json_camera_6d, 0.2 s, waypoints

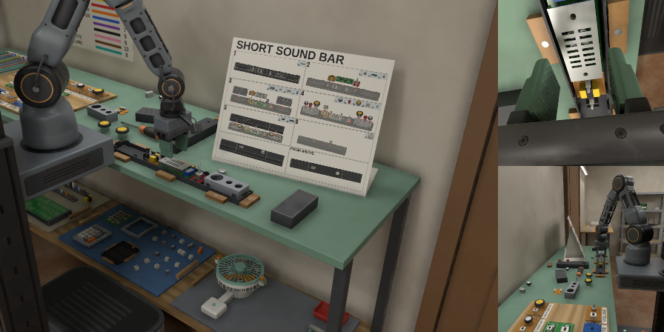R -207 -47 1416, -3 89 46, -58 36 -73, 48. Base. Camera 695, 4 -89 -46
{"arm": {"position": [-0.207, -0.047, 1.416], "rotation": [0.815, 0.290, -0.503, -0.579, 0.356, -0.733], "gripper": 0.048}, "base": [0.000, 0.000, 0.000]}

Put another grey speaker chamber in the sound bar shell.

{"arm": {"position": [-0.207, -0.057, 1.411], "rotation": [0.815, 0.291, -0.502, -0.579, 0.355, -0.734], "gripper": 0.048}, "base": [0.000, 0.000, 0.000]}
